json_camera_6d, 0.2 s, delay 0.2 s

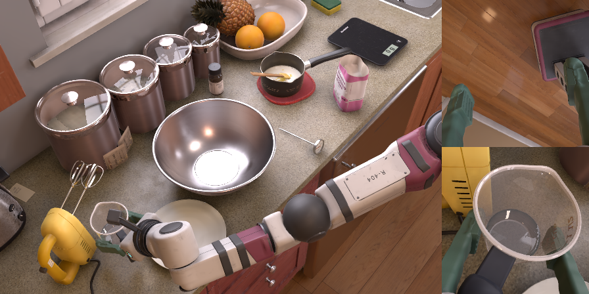R -217 176 1010, -66 3 75, 55 -67 51, 66. L 319 469 601, 6 64 76, -18 -75 64, 100. Camera 923, -6 -64 -76
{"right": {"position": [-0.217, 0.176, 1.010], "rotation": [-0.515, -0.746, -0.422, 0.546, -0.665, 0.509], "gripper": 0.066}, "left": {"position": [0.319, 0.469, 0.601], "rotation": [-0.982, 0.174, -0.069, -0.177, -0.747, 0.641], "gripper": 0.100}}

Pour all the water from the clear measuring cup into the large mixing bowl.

{"right": {"position": [-0.206, 0.139, 0.970], "rotation": [-0.528, -0.742, -0.413, 0.531, -0.668, 0.521], "gripper": 0.057}, "left": {"position": [0.319, 0.469, 0.601], "rotation": [-0.982, 0.173, -0.070, -0.177, -0.747, 0.641], "gripper": 0.100}}
